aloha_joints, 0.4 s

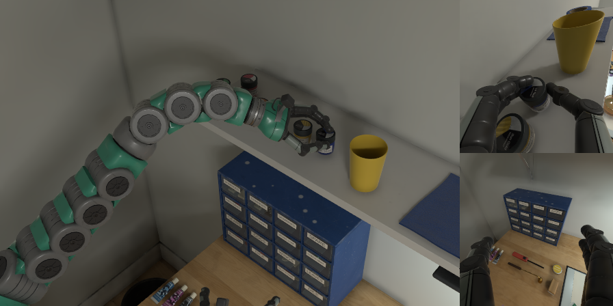R joints 36 -4 23 36 46 7 -20, 526 -231 1168, 83 43 -36, 48 -87 6, 126, tips 0 -75 146, 12 74 147, -12 74 147. L joints -19 19 3 -2 30 24 43, 854 -169 1362, 61 -68 -40, -79 -53 -30, 25, tips 0 22 144, 12 -12 143, -12 -30 147. Camera 69 -754 2204, 49 56 -67, 72 -69 -5
[-0.339, 0.332, 0.046, -0.032, 0.529, 0.417, 0.750, 0.20, 0.000, 0.022, 0.144, 0.012, -0.012, 0.143, -0.012, -0.030, 0.147, 0.628, -0.072, 0.400, 0.634, 0.810, 0.123, -0.357, 1.00, 0.000, -0.075, 0.146, 0.012, 0.074, 0.147, -0.012, 0.074, 0.147]

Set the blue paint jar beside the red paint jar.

[-0.345, 0.330, 0.052, -0.030, 0.525, 0.395, 0.758, 0.13, 0.000, 0.023, 0.145, 0.012, -0.022, 0.146, -0.012, -0.022, 0.146, 0.629, -0.072, 0.400, 0.634, 0.810, 0.123, -0.357, 1.00, 0.000, -0.075, 0.146, 0.012, 0.074, 0.147, -0.012, 0.074, 0.147]
